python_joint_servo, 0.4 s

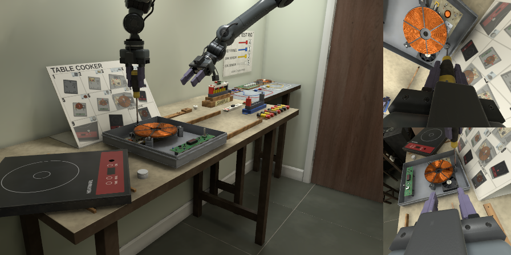R joints 48 12 -89 42 -26 31 29, 518 37 991, 6 84 -55, 100 -7 0, 46. L joints 72 16 -125 42 -49 16 -120, 583 264 1002, 0 0 -100, 92 39 0, 31. Torso joints 730. Base. Camera -270 1019 1195, 59 -75 -30, -78 -62 2
right.servo_j([0.830, 0.209, -1.555, 0.729, -0.458, 0.545, 0.511])
right.gripper.move(0.046)
left.servo_j([1.265, 0.278, -2.185, 0.732, -0.863, 0.273, -2.093])
left.gripper.move(0.031)
torso.move(0.730)
base.move(0.000, 0.000, 0.000)

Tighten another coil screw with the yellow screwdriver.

left.servo_j([1.220, 0.307, -1.992, 0.708, -0.968, 0.149, -1.642])
left.gripper.move(0.000)
